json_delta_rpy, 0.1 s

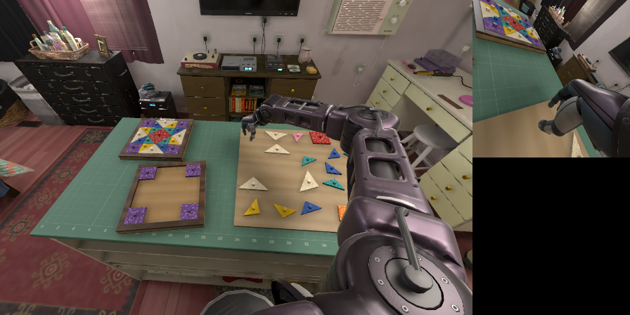R 592 -341 931, 0 1 -100, 100 9 0, 17, tips 13 19 105, 12 60 105, 6 37 62, -8 34 55, -18 32 50. Base. Head -28 48. Camera 115 -34 1422, 59 -32 -74, -47 -88 0

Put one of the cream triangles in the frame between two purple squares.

{"arm": {"position": {"x": 3.6, "y": -20.1, "z": 0.2}, "rotation": {"roll": -0.5, "pitch": -0.1, "yaw": -4.1}}}
